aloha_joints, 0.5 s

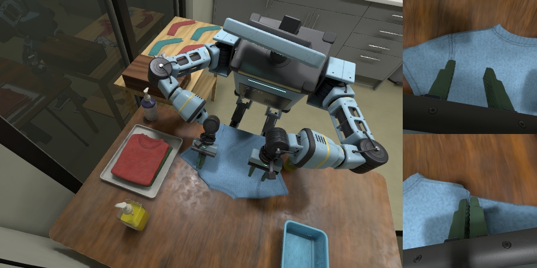R joints 130 36 -118 120 -139 66 -83, 548 -143 25, 61 4 -79, 8 -100 1, 3. L joints 122 29 -82 104 81 -95 78, 527 100 123, 17 0 -98, 7 -100 1, 42. Torso joints 310. Base. Camera 924 11 871, -53 -22 -82, -43 90 4
[2.124, 0.505, -1.434, 1.822, 1.408, -1.653, 1.370, 0.38, 2.275, 0.631, -2.058, 2.102, -2.420, 1.155, -1.452, 0.03, 0.310, 0.000, 0.000, 0.000]

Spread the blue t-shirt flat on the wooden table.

[2.025, 0.588, -1.506, 1.837, 1.296, -1.533, 1.303, 0.38, 2.273, 0.630, -2.059, 2.100, -2.422, 1.155, -1.452, 0.00, 0.311, 0.000, 0.000, 0.000]
